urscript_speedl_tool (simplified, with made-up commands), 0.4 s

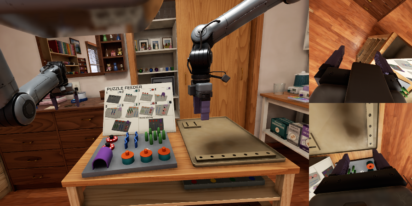R 168 189 560, 0 100 0, 6 0 -100, 70. L -498 168 803, -11 96 28, 93 -1 38, 94. Base. Camera 361, -2 23 97, 100 8 0

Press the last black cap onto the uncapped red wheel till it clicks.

right: speedl(in_tool([0.004, 0.002, 0.000, 0.00, 0.00, 0.00]), a=5)
right: rq_move(65)
left: speedl(in_tool([0.000, 0.000, 0.000, 0.00, 0.00, 0.00]), a=5)
left: rq_move(0)
set_base([0.000, 0.000, 0.000])
